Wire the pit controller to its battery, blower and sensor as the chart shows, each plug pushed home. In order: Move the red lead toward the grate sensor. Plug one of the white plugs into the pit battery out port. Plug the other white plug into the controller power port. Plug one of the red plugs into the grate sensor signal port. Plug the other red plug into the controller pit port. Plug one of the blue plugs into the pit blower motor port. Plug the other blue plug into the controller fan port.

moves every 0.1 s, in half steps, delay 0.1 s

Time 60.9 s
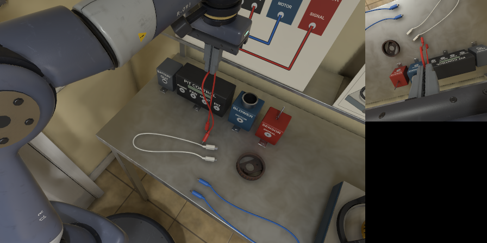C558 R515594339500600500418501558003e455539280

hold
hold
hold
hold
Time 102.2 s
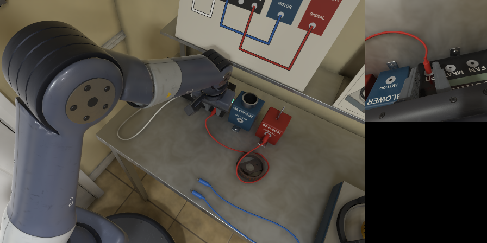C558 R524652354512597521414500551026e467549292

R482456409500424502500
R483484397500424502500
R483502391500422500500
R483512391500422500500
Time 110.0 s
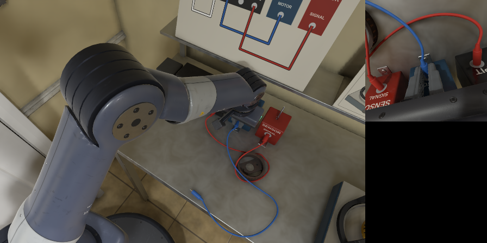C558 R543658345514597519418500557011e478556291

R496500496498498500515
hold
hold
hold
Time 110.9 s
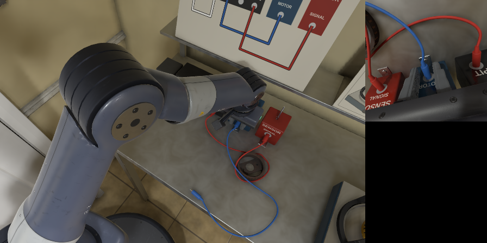C558 R542658344513597518417501556026e477555290

R464434445500452500500
R454452428500442500500
R449474419500440502500
R447492415500440502500
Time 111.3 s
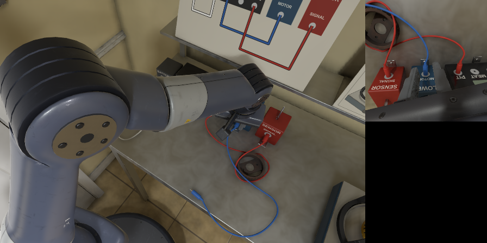C558 R536645335508597521406501533026e470545281

R447504413500440500500
R444512411500440500500
R445516413500440500500
R447520413500440500500
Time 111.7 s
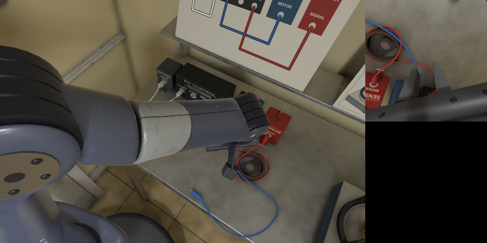C558 R523644314497597523401501483026e463540271

R447524415498440500500
R451536421498442500500
R459546432498446500500
R471548455500458500500
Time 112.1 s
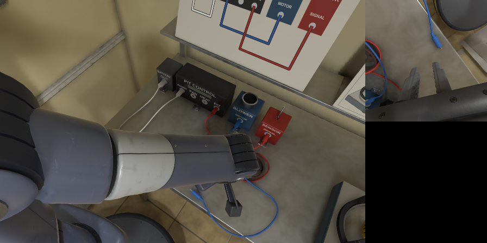C558 R512650296488597519418501443026e460537265

R486542479500474500500
R495526492498486500500
hold
R500500500500500500500
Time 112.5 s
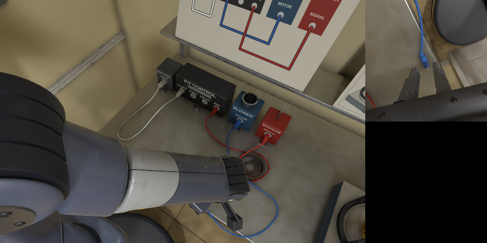C558 R508659290483597515433500426026e465539265

hold
R498502500
R498518504
R497534508500502500500
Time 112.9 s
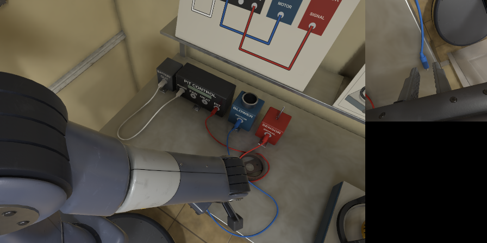C558 R508659290483597515433500426026e465539265

R499538506
R498530500
R500516498
hold
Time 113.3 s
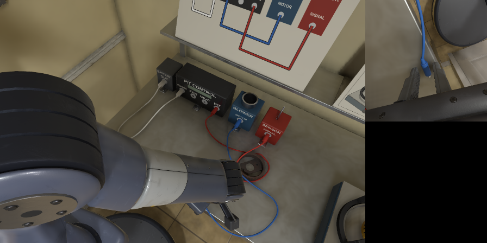C558 R508666291483597516432500426026e470542267

R500500500
R498500500500500500474
hold
R500498500
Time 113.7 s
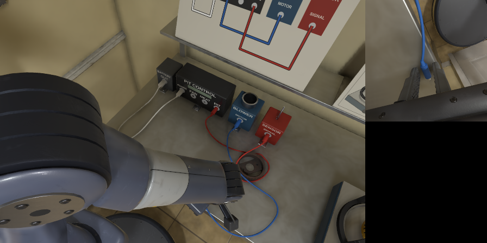C558 R508667291483597516432500426021e471542267

hold
hold
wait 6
R500500502
hold
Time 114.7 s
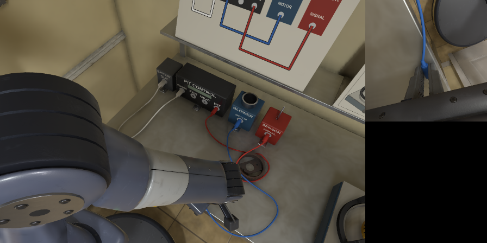C558 R508667291483597516432500426011e471542267

hold
hold
R497470506500510500500
R496442519500520500500
R489434547500536500500
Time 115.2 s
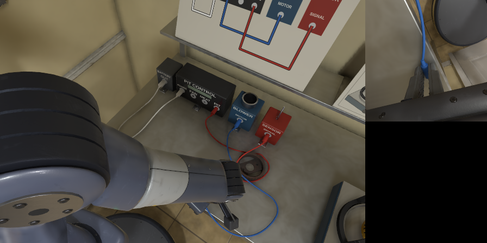C558 R508665292484597516430500428011e469541267

R484444576500550500500
R480460597500556500500
R479478605500558500500
R477492607500558502500
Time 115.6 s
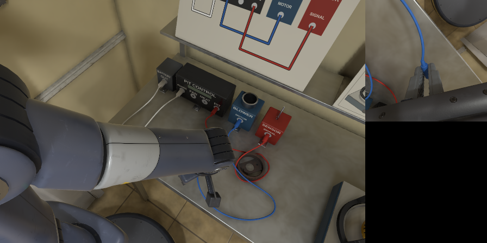C558 R505653307491598520411500455011e457537268

R477496609502558500500
R479500607502556500500
R481502607502556500500
R485504608500558500500
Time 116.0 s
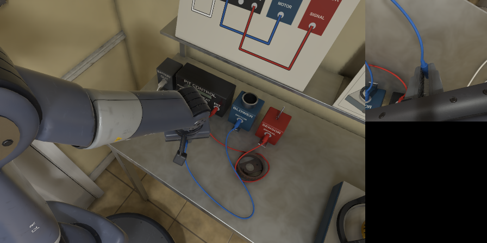C558 R501652327499598522400501491011e454538277

R491508608500558500500
R503516602502556500500
R512522597502554500500
R518524573502540500500
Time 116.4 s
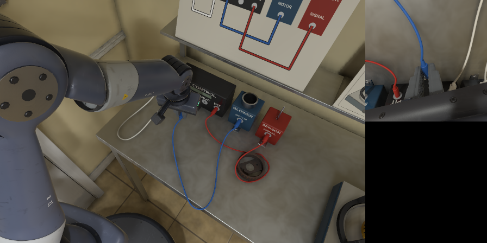C558 R499654353509597520408501538011e455543290

R519520548502526500500
R514510523502512500500
hold
hold
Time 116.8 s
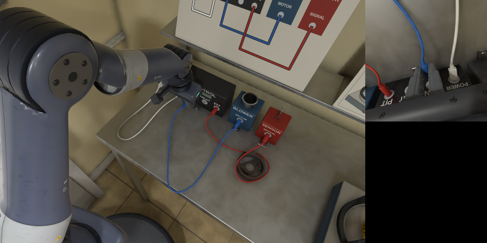C558 R502658365513597518418500557011e458549299

hold
hold
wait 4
R507502507500502500500
R514504515502502500500
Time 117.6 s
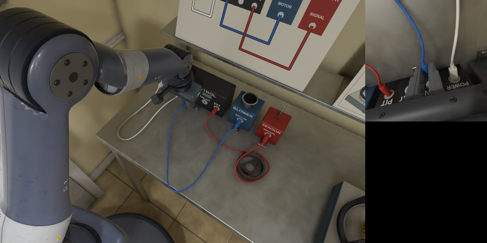C558 R503658365513597519418500557011e458549299

R514504517
R511500513
R509498513
R512500515
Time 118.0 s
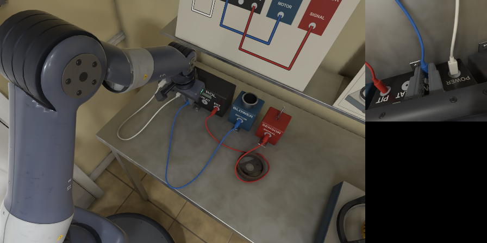C558 R505658369513597519418500558011e460551301

R512500517
R514500519
R514500517
hold
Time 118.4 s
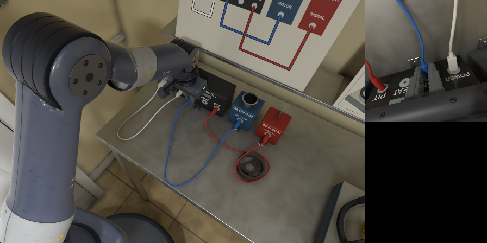C558 R506658370513598518418500558011e461553303

hold
R502500504
R497500494
hold
R497500494
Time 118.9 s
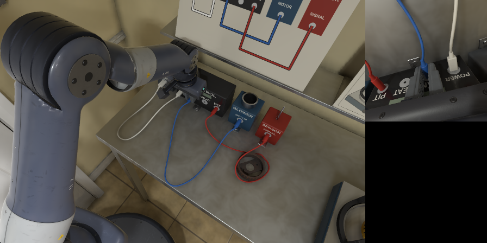C558 R506658370514597519418500558011e461552302

R497500494498500500500
hold
hold
R497500494498500502515
hold
